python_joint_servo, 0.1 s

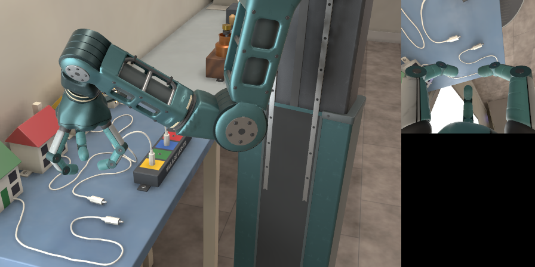R joints 55 3 122 -37 -106 -120, 217 -292 128, 8 -1 -100, 64 76 4, 42, tips 0 -29 137, 25 14 137, -25 15 136. Torso joints 796. Base. Camera 766 247 606, -77 -42 -48, -48 88 0
arm.servo_j([0.964, 0.049, 2.126, -0.640, -1.852, -2.095])
arm.gripper.move(0.042)
arm.move_thumb(0.000, -0.029, 0.137)
arm.move_index(0.025, 0.014, 0.137)
arm.move_middle(-0.025, 0.015, 0.136)
torso.move(0.796)
base.move(0.000, 0.000, 0.000)

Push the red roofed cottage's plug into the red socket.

arm.servo_j([1.075, 0.212, 1.859, -0.619, -1.939, -2.164])
arm.move_index(0.025, 0.015, 0.136)
